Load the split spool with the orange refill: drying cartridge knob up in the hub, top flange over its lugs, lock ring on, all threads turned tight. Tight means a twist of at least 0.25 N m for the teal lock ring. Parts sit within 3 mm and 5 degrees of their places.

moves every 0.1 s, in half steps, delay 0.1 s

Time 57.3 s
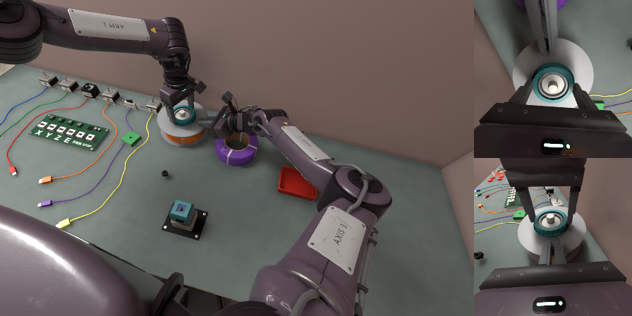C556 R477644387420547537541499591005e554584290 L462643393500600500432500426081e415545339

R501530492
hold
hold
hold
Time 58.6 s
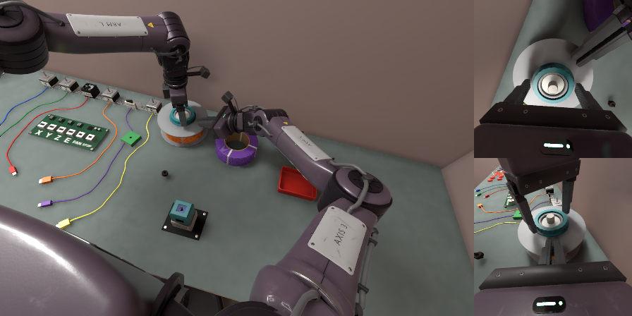C556 R477644387420547537541499591005e554584290 L462643393501600500542500409092e412554341

L499500498500384500500e503506500
L497500500500386500500e504496499
L498498501500386500500e507500500
L499500498500384500500e506500498
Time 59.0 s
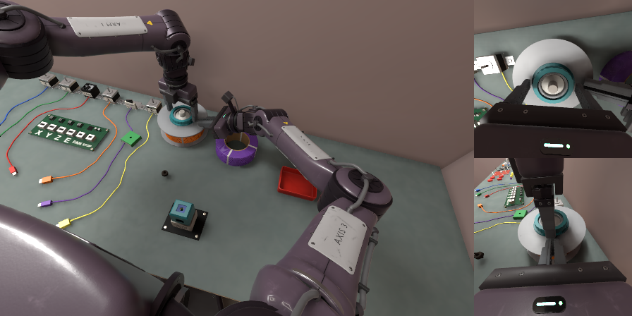C556 R477644386420547537542499591005e554584290 L462643393500600500597500476092e412554341

L497502500500384500500e506500498
L497500500500384500500e508500497
L498500501500384500500e509500499
L497500500500384500500e509504499
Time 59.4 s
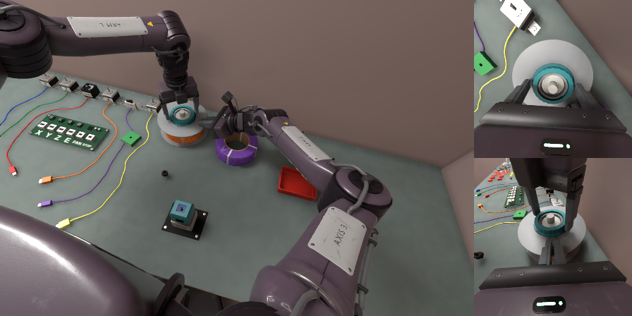C556 R477644387420547537541499591005e554585290 L462643393500600501580499560092e412554341

L497500500500384500500e509504499
L497502500500384500500e510506498
R501532492 L499500498500384500500e510504498
L499500498500388500500e510504498
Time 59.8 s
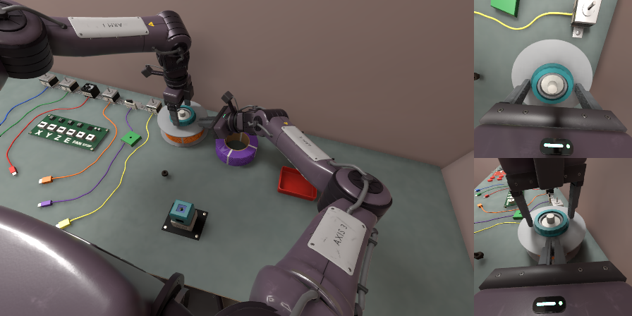C556 R477644387420547537541499591005e554585290 L462643393499600501503499600092e413554341

L497500500500408500500e509502499
L497500500499436498468
L497500500499464498500
L497502500498486501500
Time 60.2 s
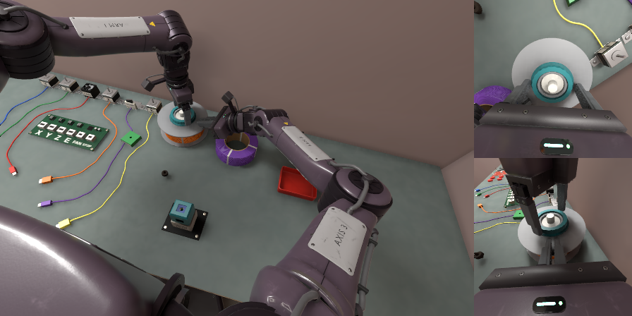C556 R478644386420547537541499591005e554584290 L462643393500600500445500583092e413555341

hold
L499500498500500500500
hold
hold
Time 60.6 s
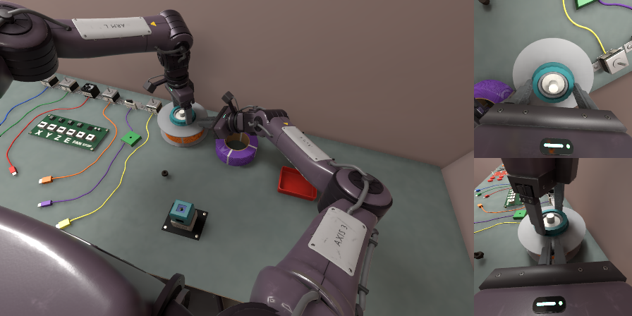C556 R478644386420546537541499591005e554584290 L463643393499600499442500581081e414555341

hold
hold
L496500501502532499500e502488499
Re490502507 L496500501502566499500
L496500501500590500500
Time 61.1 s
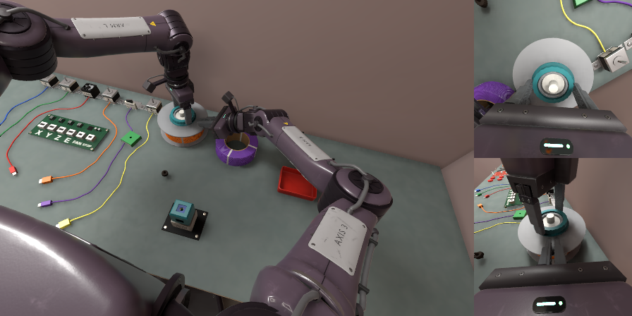C556 R478644386420547537541499591005e554584291 L463643393500600500456500590081e414553341

L497500502501608502500e513478494
L497500502501616502500
L495500503500618500500e503488498
L495500503502618499500e500498500
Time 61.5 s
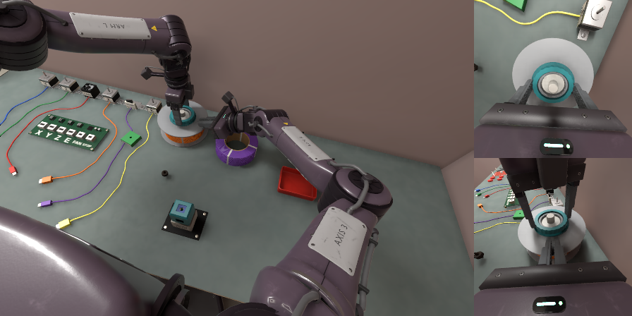C556 R478644386420547537542499591005e554584290 L463643393500600500536500593081e414549340

L495500503502616499500e500500500
L495500503502616499500e500500500
L497500502502618499500e500502500
L497500502502618499500e500502500
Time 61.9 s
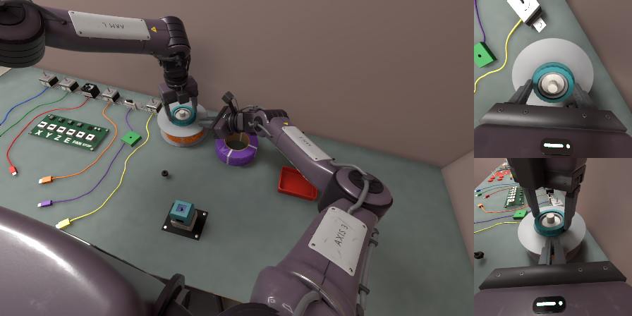C556 R478644386420546537541499591005e554584290 L462643393500600500595500531081e414548340

L497500502502616499500e498504501
L497500502502616499500
L497500502500618497500e500498500
L497500502500618497500e498504501
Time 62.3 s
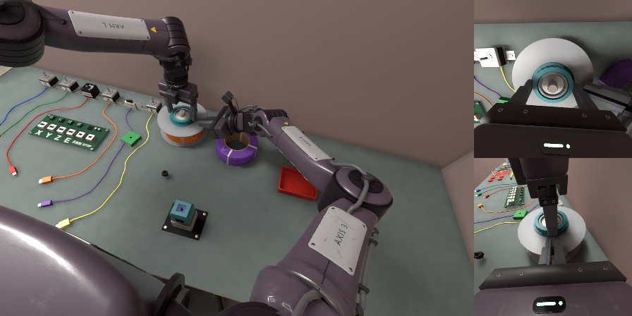C556 R478644386420547537541499591005e554584290 L462643393500600500584500445081e414547340

L497500502500616497500e504502499
L497500502499616498500e504504499
L497500502499618498500e507510500
L497500502499618498500e509506499
